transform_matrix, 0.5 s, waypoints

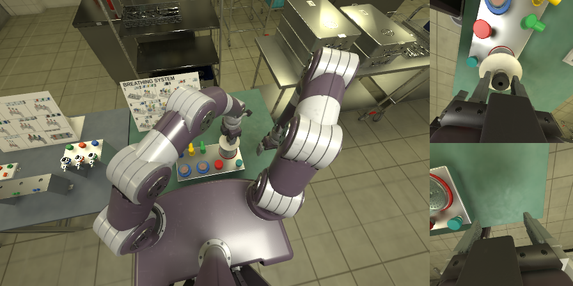R 295 -343 144, 0 -1 -100, 0 -100 1, 94. L 377 -162 194, 0 0 -100, 98 21 0, 46. Base. Camera 5 -15 884, 46 -9 -88, -20 -98 0
right matrix: 1.000 -0.003 0.004 0.295 -0.003 -1.000 -0.010 -0.343 0.004 0.010 -1.000 0.144; gripper: 0.094
left matrix: -0.210 0.978 0.001 0.377 0.978 0.210 -0.004 -0.162 -0.004 0.000 -1.000 0.194; gripper: 0.046
base: 0.000 0.000 0.000

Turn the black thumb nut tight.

right matrix: 1.000 -0.003 0.004 0.295 -0.003 -1.000 -0.011 -0.343 0.004 0.011 -1.000 0.144
left matrix: -0.166 0.986 -0.002 0.376 0.986 0.166 -0.008 -0.162 -0.008 -0.003 -1.000 0.194; gripper: 0.022
